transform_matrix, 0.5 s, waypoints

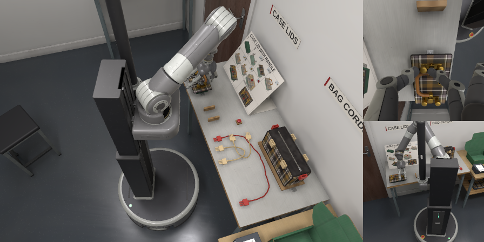R 317 421 901, 0 0 -100, -98 -21 0, 20, tips 0 -23 176, 30 123 158, 0 21 179, -30 124 157. Base. Camera 189 -691 2164, -1 54 -84, 100 1 -1
matrix: 0.213 -0.977 0.002 0.317 -0.977 -0.213 0.001 0.421 0.000 -0.002 -1.000 0.901; gripper: 0.020; thumb: 0.000 -0.023 0.176; index: 0.030 0.123 0.158; middle: 0.000 0.021 0.179; ring: -0.030 0.124 0.157
base: 0.000 0.000 0.000

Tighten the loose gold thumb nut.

matrix: 0.803 -0.596 0.001 0.317 -0.596 -0.803 0.000 0.421 0.001 -0.001 -1.000 0.899; gripper: 0.021; index: 0.030 0.125 0.157; middle: 0.000 0.020 0.179; ring: -0.030 0.124 0.158
